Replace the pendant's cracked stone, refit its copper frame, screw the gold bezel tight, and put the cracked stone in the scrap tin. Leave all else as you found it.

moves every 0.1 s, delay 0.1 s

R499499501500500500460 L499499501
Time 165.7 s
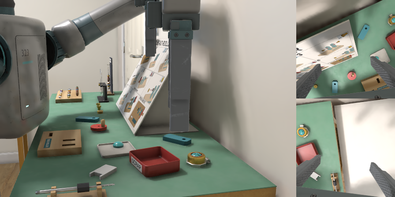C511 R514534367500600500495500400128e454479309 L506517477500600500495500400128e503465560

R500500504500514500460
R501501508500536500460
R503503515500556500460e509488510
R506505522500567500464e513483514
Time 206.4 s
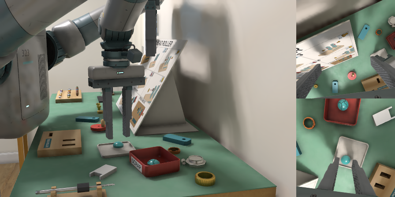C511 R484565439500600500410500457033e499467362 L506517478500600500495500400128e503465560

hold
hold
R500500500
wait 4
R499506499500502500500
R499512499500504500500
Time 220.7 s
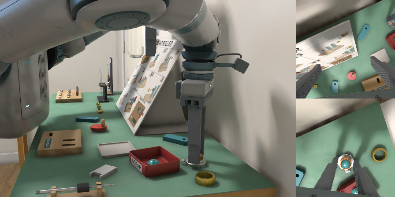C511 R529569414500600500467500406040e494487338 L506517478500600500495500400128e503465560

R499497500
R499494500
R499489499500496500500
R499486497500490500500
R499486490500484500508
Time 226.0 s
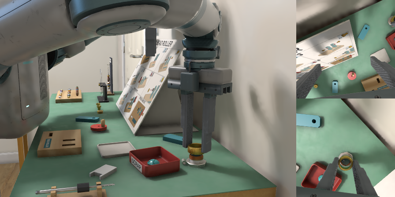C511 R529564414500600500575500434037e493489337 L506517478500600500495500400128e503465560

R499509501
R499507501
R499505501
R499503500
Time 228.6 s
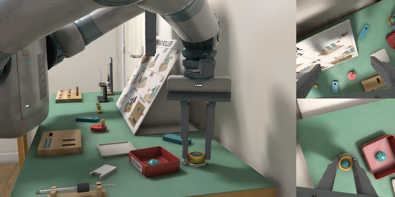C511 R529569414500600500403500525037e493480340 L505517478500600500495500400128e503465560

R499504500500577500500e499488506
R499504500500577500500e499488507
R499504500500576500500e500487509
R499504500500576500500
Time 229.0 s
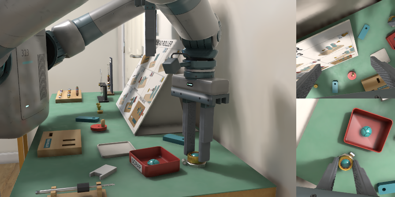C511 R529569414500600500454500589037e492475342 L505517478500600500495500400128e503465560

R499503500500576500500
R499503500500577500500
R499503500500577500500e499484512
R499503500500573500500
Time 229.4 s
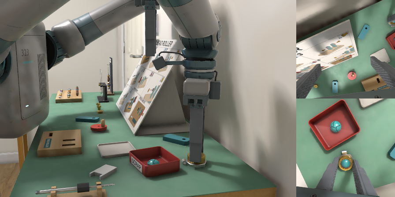C511 R529569414500600500535500594037e491471344 L506517478500600500495500400128e503465560

R499501500499553500500
R499499500499531500510
R499499500500513500509
hold
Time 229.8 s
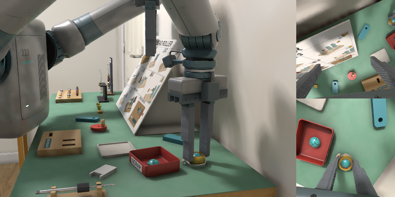C511 R529569414500600500584500554037e490466347 L506517478500600500495500400128e503465560

hold
hold
hold
R499499500500496500500
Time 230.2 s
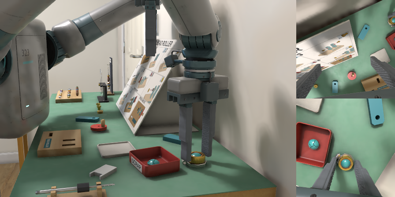C511 R529569414500600500586500551046e490465347 L506517478500600500495500400128e503465560

R499499500500477500500
R499499500500454500500
R499499500500436500500e504517492
R499499500500428500500
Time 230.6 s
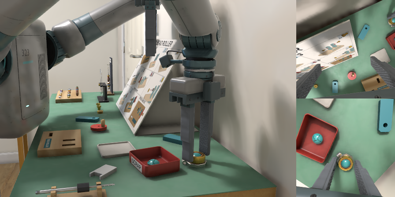C511 R529568414500600500568500573046e490467346 L506517478500600500495500400128e503465560

R499499500500426500500
R499499501500425499500e504518492
R499500500500424499500
R499499500500424500500
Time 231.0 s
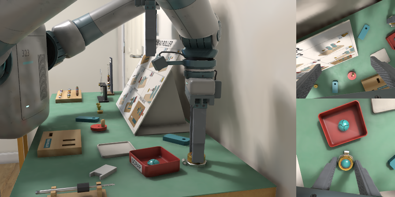C511 R529568414500600500494500600046e491473343 L506517478500600500495500400128e503465560

R499499500500424500500e504517494
R499499501500424500500
R499500500500424500500e503514495
R499500500500424500500
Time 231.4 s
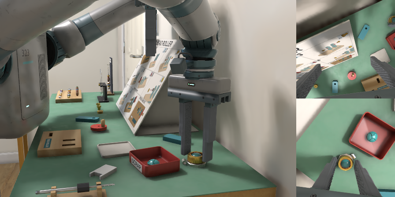C511 R529568414500600500422500562046e492478341 L506517478500600500495500400128e503465560

R499499500500424500500
R499499500500424500500e503514497
R499499500500424500500
R499499501500424500500
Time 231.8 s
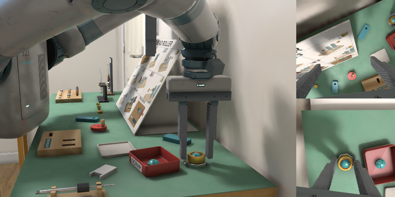C511 R529568413500600500401500483046e493482339 L506517478500600500495500400128e503465560

R499499501500424500500e504512500
R499500500500424500500
R499499500500425500500
R499499500500425500500e503511499
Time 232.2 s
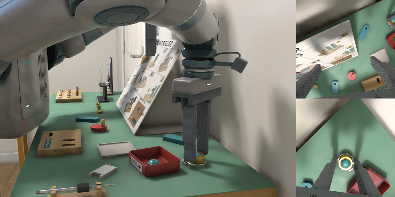C511 R529568414500600500438500421046e493486338 L506517478500600500495500400128e503465560

R499499500499424500500
R500499500499424500500
R499500500499424500500e503511500
R499499501500428500500
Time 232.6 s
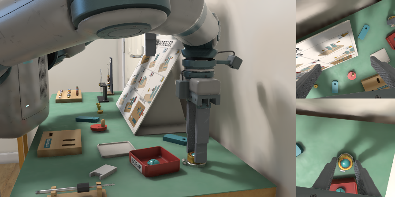C511 R529568413500600500527500404046e494490337 L506517478500600500495500400128e503465560

R499499501500447500500
hold
R499499500500488500500
R499499500500496500460
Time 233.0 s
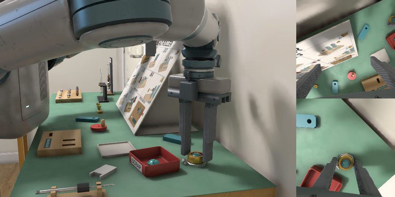C511 R529568414500600500574500432046e494492337 L506517478500600500495500400128e503465560

R499499500500499500460
R499499500500500500460
R499499500500500500490
R499499500500500500490
R499499501500500500490
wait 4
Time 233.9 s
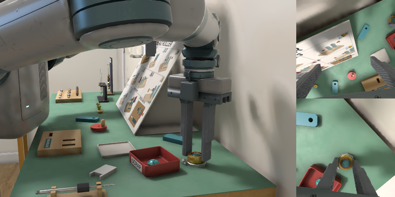C511 R529568414500600500575500434037e494493337 L506517478500600500495500400128e503465560

R499502500
R499504500500504500500
R499504500500523500500e501498502
R499504500500546500500e500494502
R499504500500564500500
R499504500500572500500
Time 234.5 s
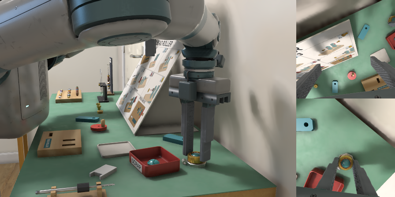C511 R529568414500600500567500425037e494491337 L505517478500600500495500400128e503465560

R499504500500575500500e500493503
R499504500500576500500
R499504500500577500500
R499504499500577500500e500493503
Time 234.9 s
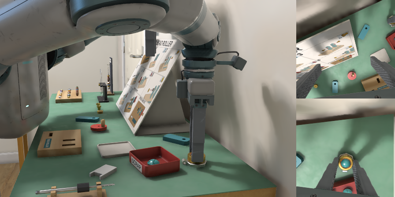C511 R529568414500600500485500401037e494488338 L505517478500600500495500400128e503465560

R499504499500577500500e500492504
R499504499500576500500e500492504
R499504499500576500500e500491505
R499504499500577500500e500491505
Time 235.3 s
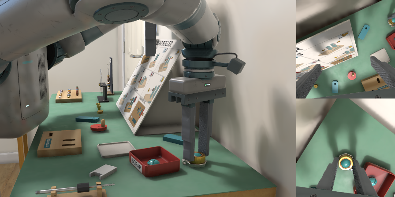C511 R529569414500600500417500445037e493485338 L505517478500600500495500400128e503465560

R499504499500577500500e500490506
R499504499500577500500
R498504499499577500500
R498504499500577500500e500490506
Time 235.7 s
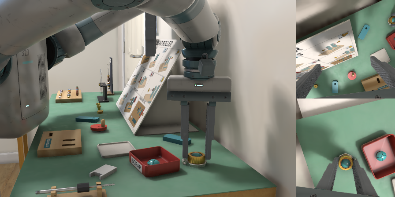C511 R530569414500600500403500525037e493481340 L506517478500600500495500400128e503465560

R498504499500576500500e500488508
R498504499500576500500e499487507
R498504499500576500500e500488508
R498504499500577500500e500488508
